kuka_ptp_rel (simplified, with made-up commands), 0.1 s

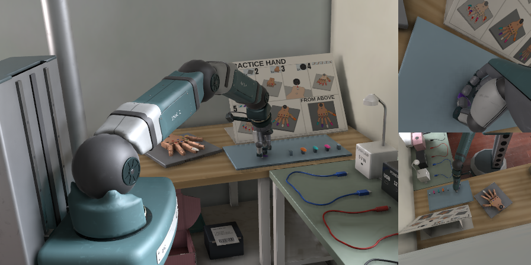R joints -68 71 45 36 -7, 330 696 10, 1 -17 -98, 28 95 -16, 0, tips 18 35 106, 18 56 108, 7 43 68. Torso joints 568. Base. Camera 326 -731 591, -13 94 -32, 99 12 -6

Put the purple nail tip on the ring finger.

PTP_REL {A1 0.04, A2 -0.77, A3 0.82, A4 -0.28, A5 0.23}
